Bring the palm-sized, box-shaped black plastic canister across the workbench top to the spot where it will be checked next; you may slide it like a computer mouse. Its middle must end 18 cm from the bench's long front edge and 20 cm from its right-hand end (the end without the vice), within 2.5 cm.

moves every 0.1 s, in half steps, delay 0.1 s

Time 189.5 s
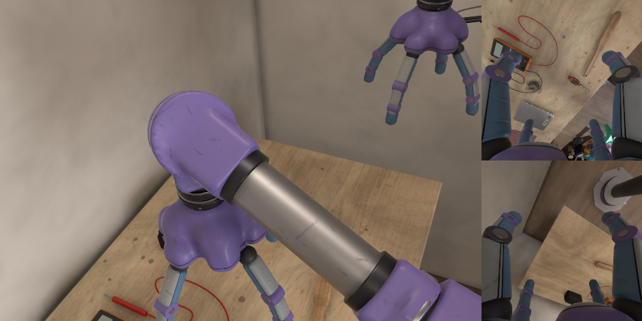C541 R579634449500600500435500424195t500390679i609500679m500609679r391500679 L482636341500600500565500576195t500610679i610500679m500390679r390500679

hold
R489500501495502507500
R472502503485506519500
R459504508477510528500
R448506509473512535500
R441506509471514540500
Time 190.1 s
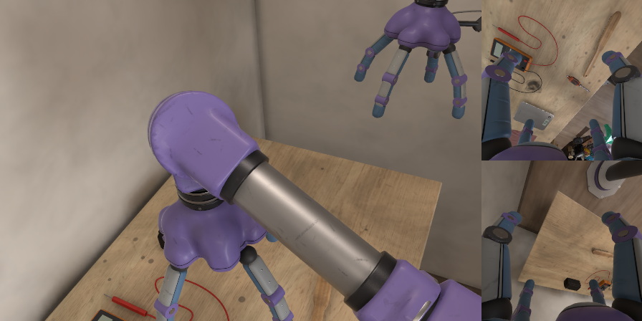C541 R570634449481597486432477430195t500390679i609500679m500609679r391500679 L482636341500600500565500576195t500610679i610500679m500390679r390500679

R435508510470514545500
R430510510469514548500
R428512509470514550500
R427512507470516550500
R425512508468516551500
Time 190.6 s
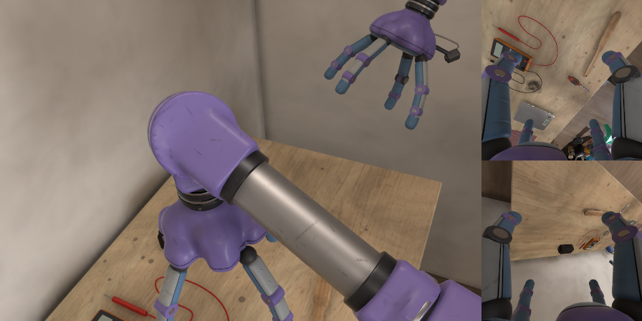C541 R553636450444577468442437449195t500390679i609500679m500609679r391500679 L482636341500600500565500576195t500610679i610500679m500390679r390500679

R421514506469516553500
R422514503471518552500
R424514502470522550500
R425514499472522549500
R426514496472524549500
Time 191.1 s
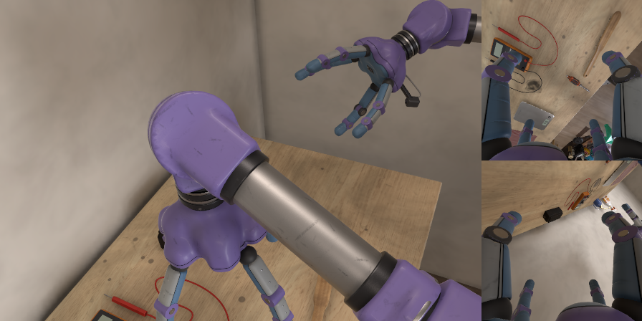C541 R532638451413534464473406479195t500390679i609500679m500609679r391500679 L482636341500600500565500576195t500610679i610500679m500390679r390500679

R428514493472526545500
R431512489472528542500
R431512485473532539500
R431512480473534535500
R431510476470534529500
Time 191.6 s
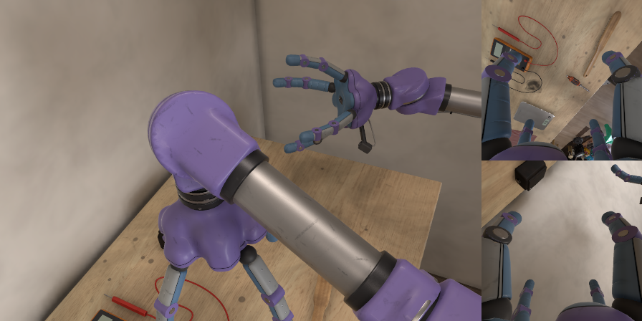C541 R513640449402491484509401506195t500390679i609500679m500609679r391500679 L482636341500600500565500576195t500610679i610500679m500390679r390500679

R430508474470536525500
R427508473469538519500
R425506470467536515500
R440506473474528507500
R463506481484516500500
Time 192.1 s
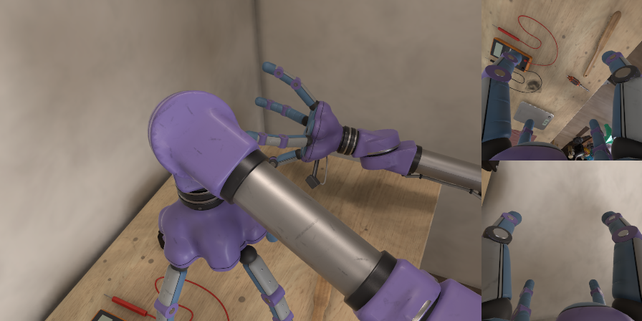C541 R494641444406473520532409526195t500390679i610500679m500609679r391500679 L482636341500600500565500576195t500610679i610500679m500390679r390500679

R481500490491510500500
R488500495494506501500
R494500497496504500500
R497500499
hold
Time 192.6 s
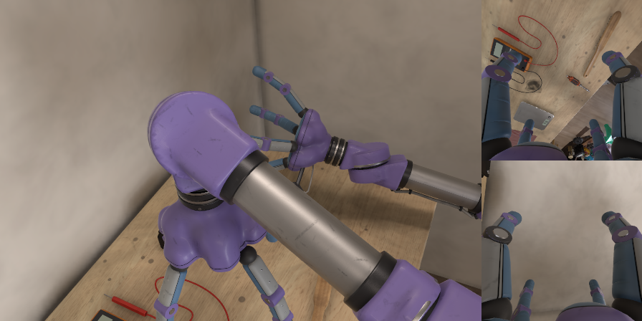C541 R490641442408474529534411530195t500390679i610500679m500609679r391500679 L482636341500600500565500576195t500610679i610500679m500390679r390500679

hold
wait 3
R480502492489508501500
R459502483478518501500
R442502472471524497500
R437504466468526492500
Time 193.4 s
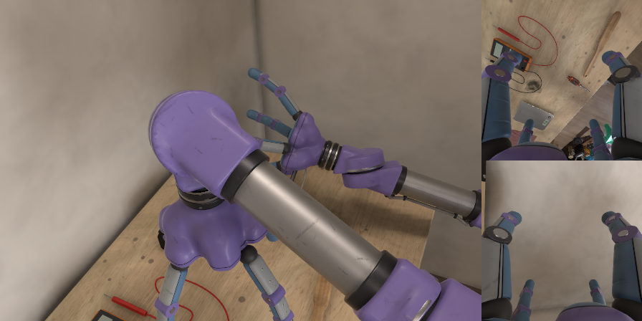C541 R485642441410477536537414535195t500390679i610500679m500609679r390500679 L482636341500600500565500576195t500610679i610500679m500390679r390500679

R429512461465524485500
R426520455464522479500
R430528453464516471500
R434534456463508465500
R441538457464500462500
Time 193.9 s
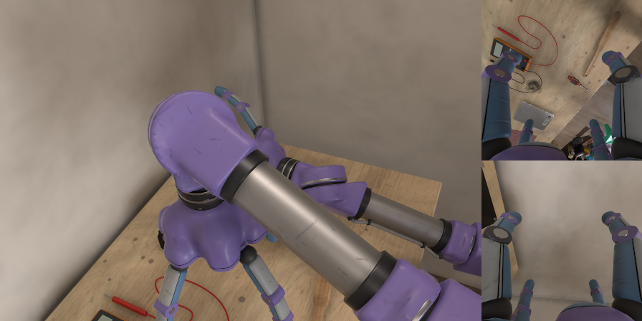C541 R468647432418504557533422553195t500390679i610500679m500609679r390500679 L482636341500600500565500576195t500610679i610500679m500390679r390500679

R448540457465496460500
R457540462466490461500
R465536464467488463500
R477534469471488468500
R485526476477488474500
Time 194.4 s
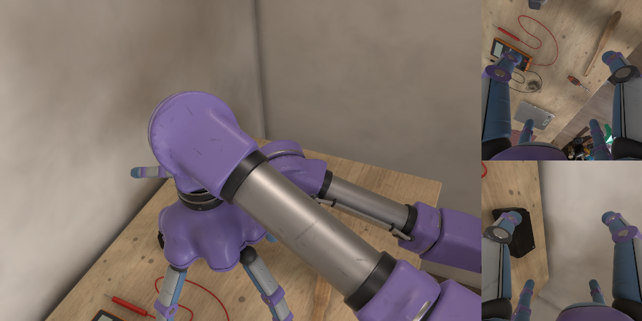C541 R455659421425548545505436576195t500390679i610500679m500610679r390500679 L482636341500600500565500576195t500610679i610500679m500390679r390500679

R493514488485492485500
hold
hold
hold
hold
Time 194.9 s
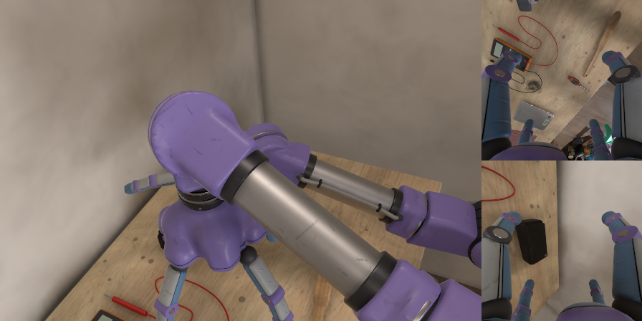C541 R453663417429561535493444583195t500390679i610500679m500610679r390500679 L482636341500600500565500576195t500610679i610500679m500390679r390500679

R500500500
R495508503
R488520507
R479530511
R473540512
R471544513
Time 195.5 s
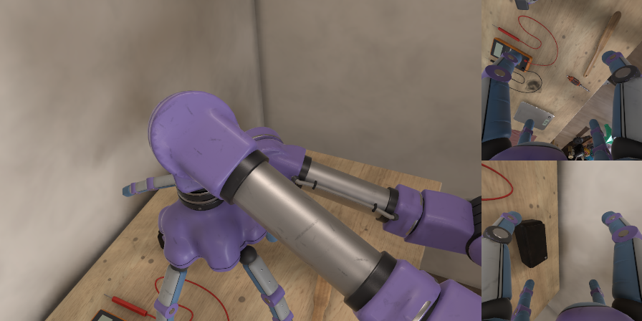C541 R450667418429561535493445583195t500390679i610500679m500610679r390500679 L482636341500600500565500576195t500610679i610500679m500390679r390500679

R474538511500500500500
R481526508t500512500i488500500m500488500r512500500
R488516504
R495508503t500510500i489500500m500489500r511500500
R496504502t500503500r497500500
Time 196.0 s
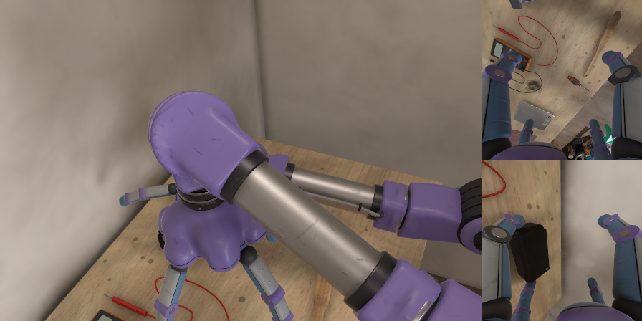C541 R444676421430562535493444583180t500400679i600500679m500600679r399500679 L482636341500600500565500576195t500610679i610500679m500390679r390500679

R498504501t500494500i496500499m500496499
R500504500t500497500i498500500m500498500r506499501
R500504500t500505502i489500502m500489502r517499502
R500502500t500515502i482500502m500482502r525500502
Rt500516502i480500501m500481501r524499502
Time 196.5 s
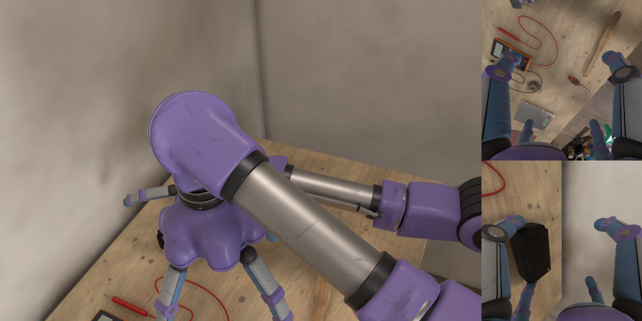C541 R444677421430562535493445583174t500398679i592500679m500592679r402501679 L482636341500600500565500576195t500610679i610500679m500390679r390500679

R500500500t500516501i485500500m500485500r523495501
Rr520490501
Rt500509501i503500500m500502500r514488501
Rt500506501i509500500m500509500r509487501
Rt500504501i511500500m500511500r507488501
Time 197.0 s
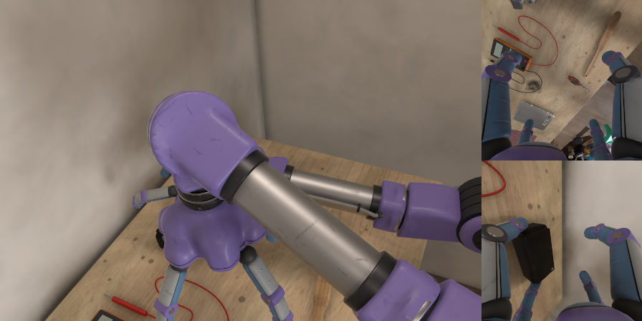C541 R444677421429561535493445583149t500403679i572500681m500572681r408508679 L482636341500600500565500576195t500610679i610500679m500390679r390500679

Rt500503501i510500499m500510499r506491501
R502498499t500503501i508500499m500508499r507493501
Rt500503501i506500499m500506499r507495501
R500498500t500503500i505500499m500505499r506496500
Rt500502500
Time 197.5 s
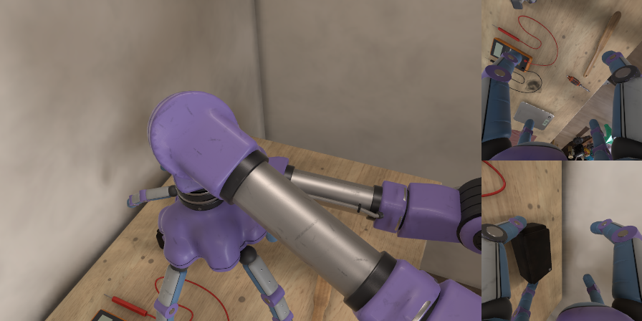C541 R444677421429561535493444583166t500400679i587500680m500587680r403503679 L482636341500600500565500576195t500610679i610500679m500390679r390500679

Ri503500500m500503500r505497501
R504498498i502500500m500502500
R516498500
R532500501499500498500t500505501i497500500m500497500r509497501
R550500505498500496500t500509502i492500501m500492501r514496502
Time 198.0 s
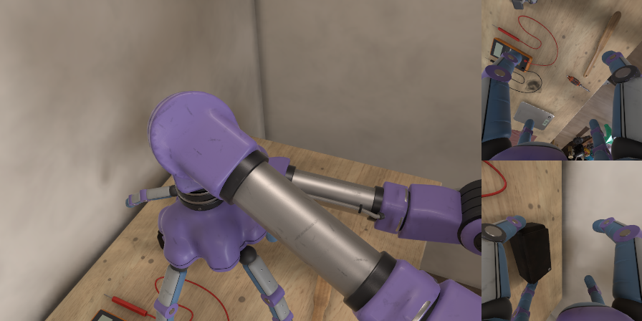C541 R445677421429561535493445583171t500399678i590500679m500590679r403502678 L482636341500600500565500576195t500610679i610500679m500390679r390500679

R565500504498500496500t500512502i488500501m500488501r518496502
R580500505500500496500t500511502i491500501m500492501r516496502
R587500506500500496500t500507502i498500500m500499500r512494502
R589500505497500495500t500505501i504500499m500504499r508493501
R590502507t500504501i507500499m500506499r506493501
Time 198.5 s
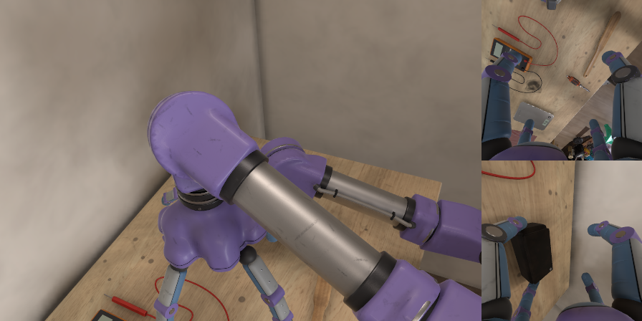C541 R464677422431563535492446583159t500401679i580500680m500580680r405504679 L482636341500600500565500576195t500610679i610500679m500390679r390500679

R590502507499500494500t500504501i507500500m500506500r505494501
R590502507499500494500t500503501i505500500m500505500r505495501
R589500505497500495500i504500500m500504500r505496501
R590502507497500495500t500503501r505497501
R590502507497500495500i502500499m500502499
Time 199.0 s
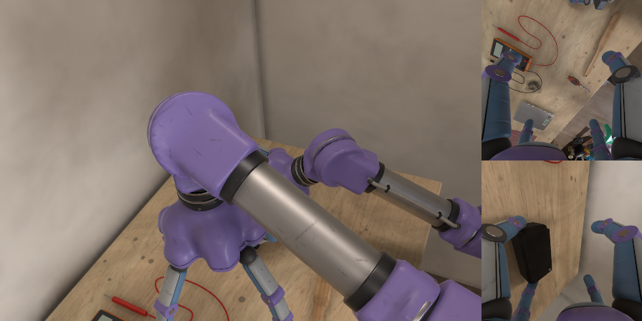C541 R488677423433566533490447584169t500400679i588500680m500588680r403502678 L482636341500600500565500576195t500610679i610500679m500390679r390500679

R590502507497500495500i500500499m500500499r506496501
R591502506497500495500t500508501i495500500m500495500r511496501
R591502506496500493500t500510502i493500501m500493501r513496502
R590502507t500508501m500495501r512495502
R588500508497500495500t500505501i499500500m500500501r509494501
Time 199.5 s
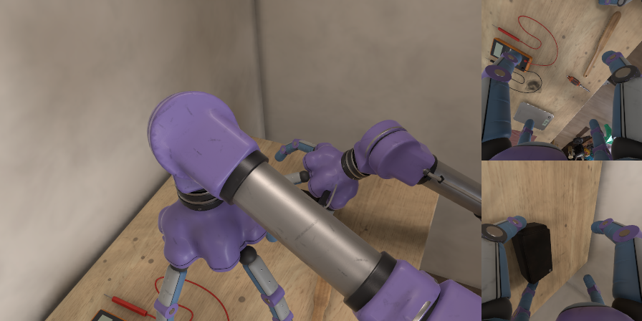C541 R512678424435569532488449585165t500401679i586500679m500586679r404503678 L482636341500600500565500576195t500610679i610500679m500390679r390500679

R581502507497500495500t500504501i503500500m500503500r507494501
R566502506497500495500t500503501i505500500m500504500r505495501
R548502504i505500500m500504499
R531500504498500496500r504496500
R517500502t500503500i503500499m500503499
